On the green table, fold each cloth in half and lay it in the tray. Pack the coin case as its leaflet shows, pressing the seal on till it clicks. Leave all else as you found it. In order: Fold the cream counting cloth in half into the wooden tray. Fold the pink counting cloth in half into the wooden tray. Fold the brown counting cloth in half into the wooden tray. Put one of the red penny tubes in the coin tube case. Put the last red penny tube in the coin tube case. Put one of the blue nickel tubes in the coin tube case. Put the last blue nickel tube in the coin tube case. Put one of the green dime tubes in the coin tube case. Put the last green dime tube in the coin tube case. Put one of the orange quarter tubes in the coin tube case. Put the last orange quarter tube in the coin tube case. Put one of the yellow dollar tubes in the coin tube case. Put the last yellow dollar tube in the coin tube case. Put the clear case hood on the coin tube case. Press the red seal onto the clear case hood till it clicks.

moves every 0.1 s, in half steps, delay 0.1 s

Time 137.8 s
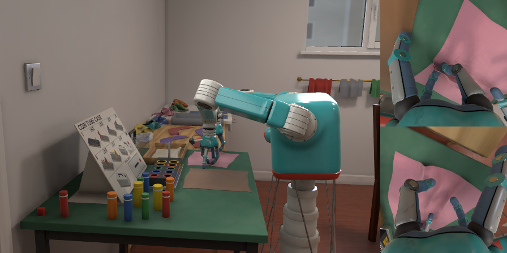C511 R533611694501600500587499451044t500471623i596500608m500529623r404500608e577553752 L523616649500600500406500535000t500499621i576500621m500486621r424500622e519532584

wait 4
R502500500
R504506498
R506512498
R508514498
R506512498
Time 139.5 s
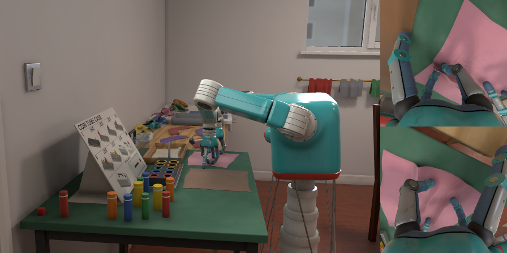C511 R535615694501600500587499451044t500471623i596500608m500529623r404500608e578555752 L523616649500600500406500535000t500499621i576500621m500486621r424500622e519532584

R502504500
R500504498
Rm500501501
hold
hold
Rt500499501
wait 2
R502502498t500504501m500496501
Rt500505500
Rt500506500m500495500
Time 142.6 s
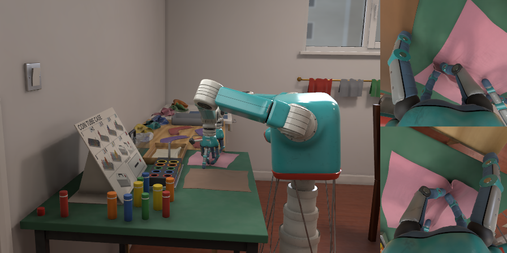C511 R534616694500600500587500451002t500497619i584500617m500512620r415500617e578556752 L523616649500600500406500535000t500499621i576500621m500486621r424500622e519532584

Rt500503499i494500503r505500503
R504502498i495500502r505500503
Ri496500502
Rm500494498r502500501
hold
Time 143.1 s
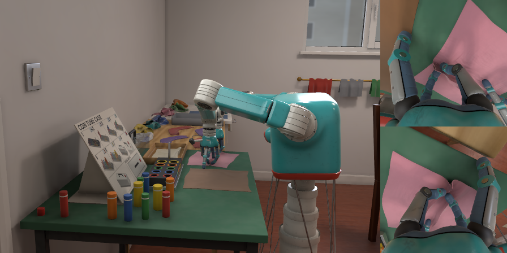C511 R534616694500600500587500451001t500497620i576500621m500512620r423500621e578556752 L523616649500600500406500535000t500499621i576500621m500486621r424500622e519532584

hold
Rt500510494i503500499m500485491r499500499
Rt500517487m500475481
Rt500520484i501500499m500472477r500500499
Ri499500500r501500500
Rr502500501
Ri499500501
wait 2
R504492498500498500500 L502488498
R502480498i499500500 L504476498
R500466500500496500500 L506464500
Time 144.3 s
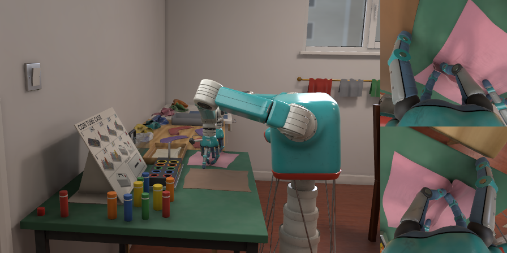C511 R534616694500600500588500452000t500498620i576500622m500511620r424500622e578556752 L523615649500600500406500535000t500499621i576500621m500486621r424500622e519532584

R498456502500494500500 L506458500
R494454502500492500500 L504456500
R494454500500494500500 L504456500
R494454500502494502500 L502454500500498504500
R492454502502494504500 L500454500
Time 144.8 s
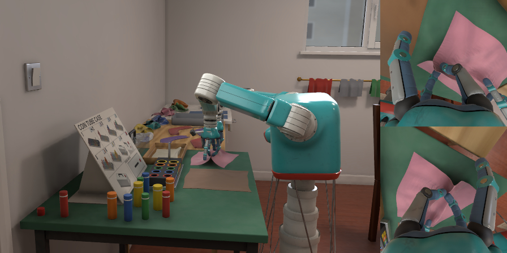C511 R533605694500600500590500456000t500498620i575500622m500511620r424500622e577551752 L524605649500600500406500534000t500499621i576500622m500486621r424500622e520526582

R490454504500494506500 L498454502502500506500
R488454506500494506500 L494456502502500506500
R486454506502494506500 L492456504502500506500
R484456504502494506500 L490456504502500506500
R484458504500494506500 L488456504
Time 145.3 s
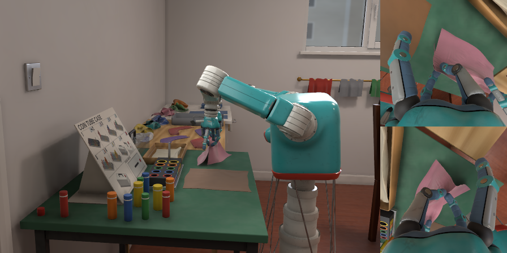C511 R530594696495600501592505462000t500498620i575500622m500511620r424500622e578545752 L522593650495600502406495534000t500499621i576500622m500486621r424500622e522519580

R482460506500496506500m500472478 L486458504500500506500
R480462508500496506500 L484464504502500508500
R478464506502496508500 L484466504502500508500
R476466506502498508500 L482468504502500506500
R474468506500500508500 L478468506502500508500
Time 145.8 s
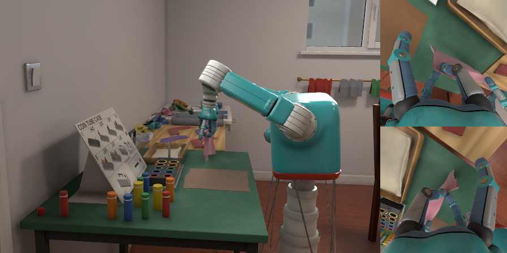C511 R524584697490599501593510466000t500498620i575500622m500511620r424500622e577541751 L518583651489599503406489534000t500499621i576500622m500486621r424500622e524515579

R470472506500500508500 L472470506502500508500
R468472506502500508500 L470472508502500508500
R464474506502500508500e492486490 L466476506502500508500
R464476506500500508500 L464478506502500508500
R470480506500500508500 L470480506502500506500
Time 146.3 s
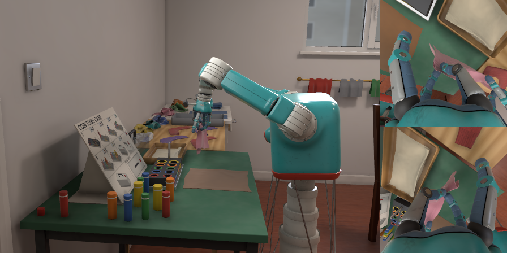C511 R516577699483599502593516466000t500498620i575500622m500511620r424500622e575538748 L510577653483598505407483533000t500499621i576500622m500486621r424500622e525512579

R476486504500500506500 L478486504502500506500
R488492502 L488492502
R498496500500500502500
hold
hold
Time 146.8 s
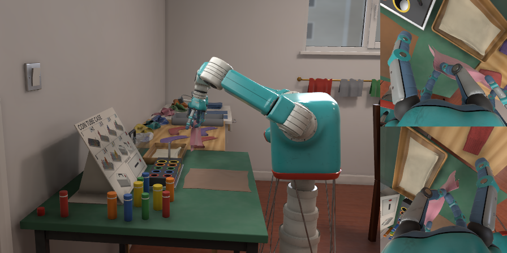C511 R509574700478598502592521466000t500498620i575500622m500511620r424500622e574537747 L504573654479598506408478533000t500499621i576500622m500486621r424500622e525512580

L502496500
R498496500 L500496500
R490494500 L492496500500502502500
R480494502502500502500 L480496500500504504500
R468494504502500504500 L470494500502504506500
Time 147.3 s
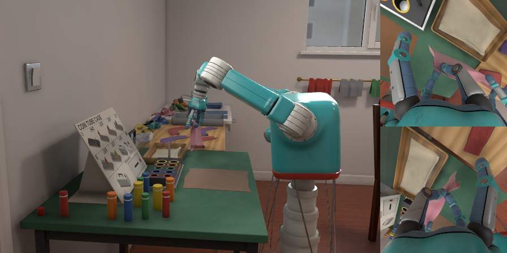C511 R508574700478598502592521466000t500498620i575500622m500511620r424500622e573537747 L503573654478597506409477533000t500499621i576500622m500486621r424500622e525513580

R460492504500500506500 L464494500502504506500
R458492504 L460496500500504506500
R458494506500500504500 L460496500500504508500
R460496504502500506500 L460496502502504508500
R460494504502500506500 L462496502502504508500
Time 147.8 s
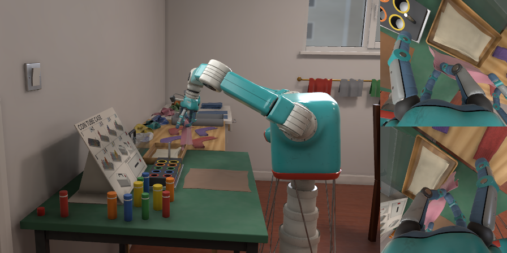C511 R499573702475597502591524466000t500498620i575500622m500511620r424500622e569537742 L494573655474596508411473537000t500499621i576500622m500486621r424500622e524515581

R458494504500500506500 L462496502500504508500
R458496504500500506500 L460496502500504508500m500527482
R460498504502500506500 L460498502502504506500
R460498504502500506500 L460498502502502506500
R458498504500500506500 L458496502500502508500
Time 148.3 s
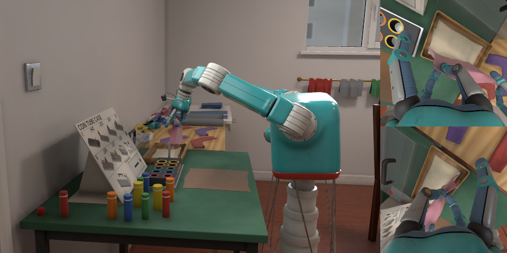C511 R487573703471596503590529466000t500498620i575500622m500511620r424500622e563538736 L483573655468594509414467540000t500499621i576500622m500486621r424500622e523518582

R456498504500500506500 L456498504500504510500
R456500502500500506500 L456500504502506510500
R456500502502500506500 L456502502502504508500
R458502504502500506500 L458502502500504508500
R460504504500500506500 L460504504500504508500
